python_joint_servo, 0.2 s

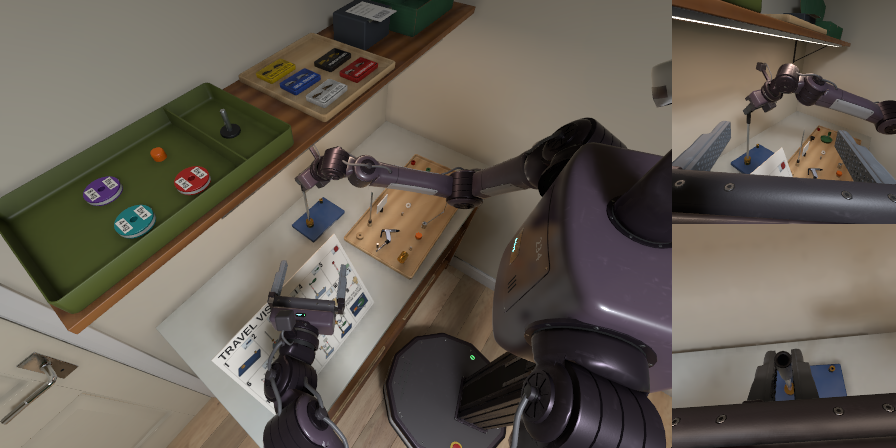R joints 29 17 -23 87 5 -72 -146, 699 -227 268, 68 -20 -71, -29 -96 0, 15. L joints 8 52 -6 115 -48 29 -128, 479 113 420, 28 -96 -8, -96 -28 3, 110. Torso joints 918. Base. Camera 297 355 988, 26 -52 -81, -92 -39 -5
right.servo_j([0.506, 0.292, -0.405, 1.515, 0.088, -1.249, -2.542])
right.gripper.move(0.015)
left.servo_j([0.139, 0.912, -0.097, 2.010, -0.831, 0.500, -2.241])
left.gripper.move(0.110)
torso.move(0.918)
base.move(0.000, 0.000, 0.000)

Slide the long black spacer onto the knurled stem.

right.servo_j([0.508, 0.295, -0.412, 1.512, 0.091, -1.250, -2.541])
right.gripper.move(0.000)
